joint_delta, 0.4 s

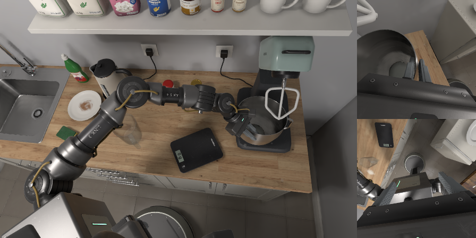R joints 168 16 -124 80 50 115 -78, 296 -117 1589, 0 0 -100, 0 -100 0, 110. L joints 102 13 -124 64 -15 26 -91, 735 21 1114, 29 -66 -69, -95 -28 -13, 12. Torso joints 829. Camera 378 -117 1956, 18 41 -89, 79 -60 -12

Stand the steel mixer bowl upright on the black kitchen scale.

R502501500502501499501500 L561637504789485351499488
